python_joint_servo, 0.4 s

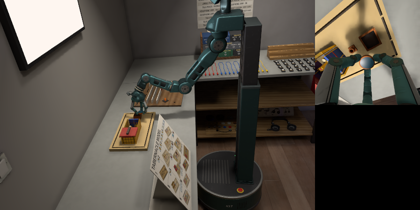R joints -10 33 84 15 -80 160, 594 124 88, -1 1 -100, -84 -55 0, 34, tips 0 -26 152, 21 12 153, -22 13 152. Torso joints 665. Base. Camera 107 1624 992, 21 -85 -48, -98 -17 -11
arm.servo_j([-0.181, 0.575, 1.468, 0.265, -1.395, 2.786])
arm.gripper.move(0.034)
arm.move_thumb(0.000, -0.026, 0.152)
arm.move_index(0.021, 0.012, 0.153)
arm.move_middle(-0.022, 0.013, 0.152)
torso.move(0.665)
base.move(0.000, 0.000, 0.000)

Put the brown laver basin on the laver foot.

arm.servo_j([-0.243, 0.672, 1.223, 0.239, -1.221, 2.803])
arm.gripper.move(0.019)
arm.move_thumb(0.000, -0.019, 0.150)
arm.move_index(0.011, 0.005, 0.148)
arm.move_middle(-0.013, 0.006, 0.148)
